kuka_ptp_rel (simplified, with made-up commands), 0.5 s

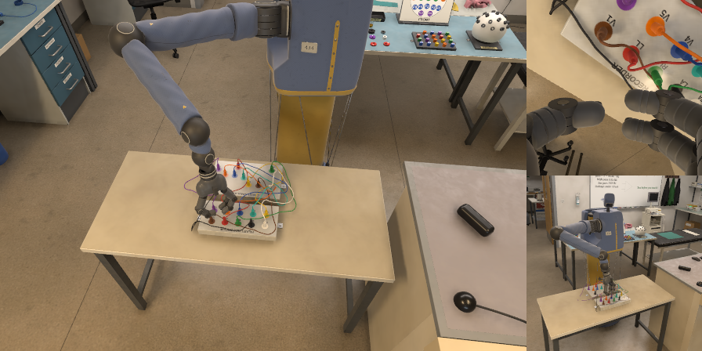R joints 107 61 -122 109 -58 -2 17, 752 -410 151, 21 12 -97, -49 87 0, 17, tips 0 -20 159, 15 19 160, -15 19 160. Torso joints 726. Base. Camera 1490 -229 1249, -64 -1 -77, -1 100 0

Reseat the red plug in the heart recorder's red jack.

PTP_REL {A1 7.52, A2 -0.95, A3 2.77, A4 2.37, A5 -7.82, A6 5.42, A7 4.28}
GRIP(17.0)
SET_torso({t1 0.9})
